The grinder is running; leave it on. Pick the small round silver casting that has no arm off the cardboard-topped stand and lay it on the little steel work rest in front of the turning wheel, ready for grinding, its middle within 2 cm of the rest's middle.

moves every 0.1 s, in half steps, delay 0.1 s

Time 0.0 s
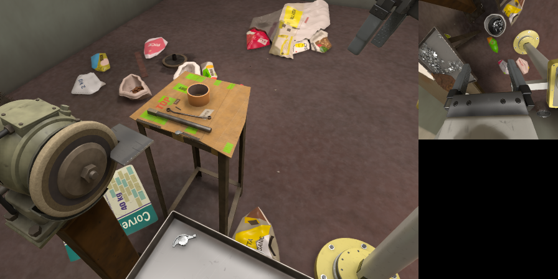C546 R554550347471596504576520562068

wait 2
R493508505500502500500
R484516512502504500500
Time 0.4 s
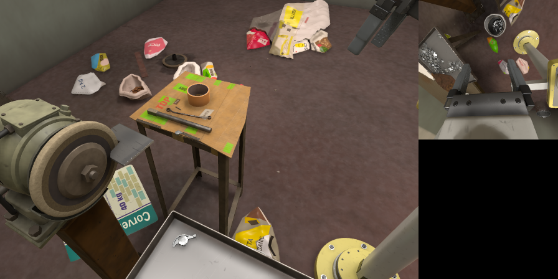C546 R554550347471596504576520562068

R472530522504506501500
R459544530504506503500
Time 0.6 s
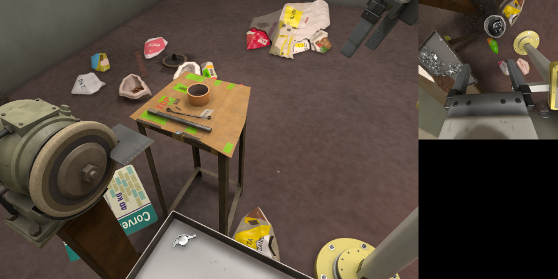C546 R551553348471596505577520560068

R445558540506508503500
R434566548507508505500
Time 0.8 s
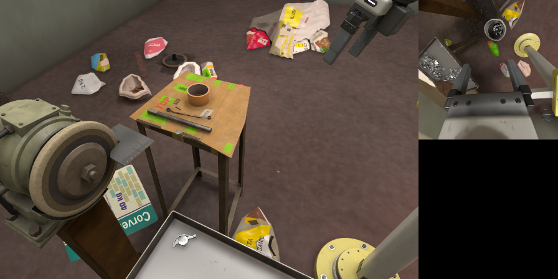C546 R546558352471595507578520559068

R429568552509506505500
R429568552511502506500
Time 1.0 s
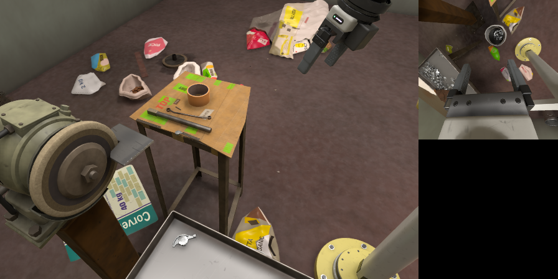C546 R539566357469595511580519557068

R427566553514500504500
R425564553514500504497
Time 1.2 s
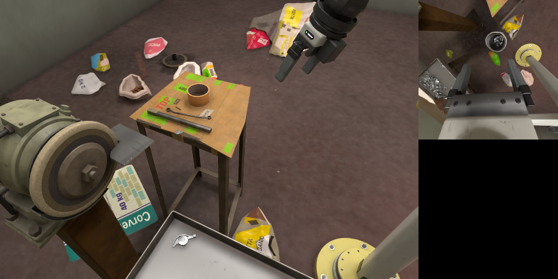C546 R531573363468593515580518558068

R425564553514498504500
R425564553513496506494
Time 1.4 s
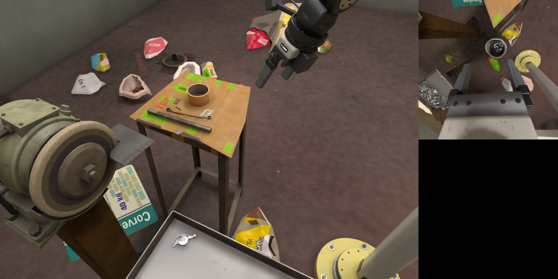C546 R523580369467592520579516559065

R425564555513494506500
R425562555516492504493
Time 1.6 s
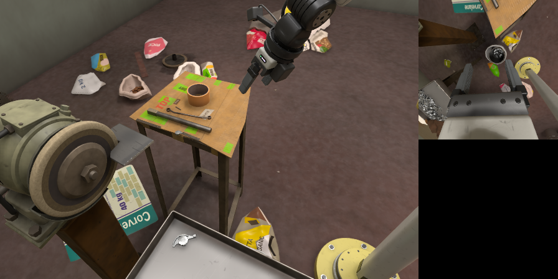C546 R515587374465591524578515561059

R423562553516492502500
R423562553514492502493
